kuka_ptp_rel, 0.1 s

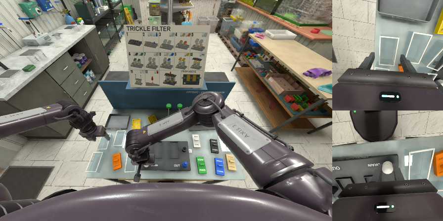R joints 77 -13 -117 89 -65 -13 13, 276 115 48, 0 0 -100, 2 100 0, 31. L joints 92 71 -123 100 -59 -4 -60, 407 398 87, 0 -1 -100, 6 -100 1, 74. Torso joints 875. Base. Head 0 52. Camera 131 5 729, 61 0 -79, 0 -100 0

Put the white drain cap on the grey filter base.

R: PTP_REL {A1 -1.78, A2 0.97, A3 1.61, A4 -0.47, A5 -1.57, A6 -1.67, A7 8.67}
R: GRIP(0.2)
